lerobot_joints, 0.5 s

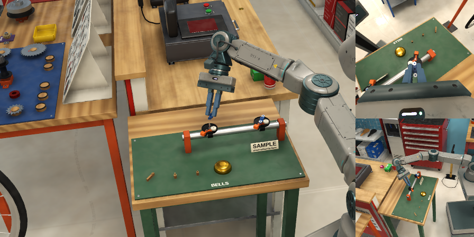R joints 25 85 95 48 127 -105 -99, 668 78 128, -38 47 -80, 78 63 0, 10. Torso joints 562. Camera -450 691 1080, 73 -32 -60, -46 -89 -8
{"j1.pos": 25.2, "j2.pos": 84.7, "j3.pos": 94.8, "j4.pos": 47.9, "j5.pos": 127.4, "j6.pos": -105.3, "j7.pos": -98.9, "grip.pos": 9, "t1.pos": 561.6}

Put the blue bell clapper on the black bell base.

{"j1.pos": 26.3, "j2.pos": 85.0, "j3.pos": 94.9, "j4.pos": 51.7, "j5.pos": 127.7, "j6.pos": -103.5, "j7.pos": -96.5, "grip.pos": 0, "t1.pos": 561.6}
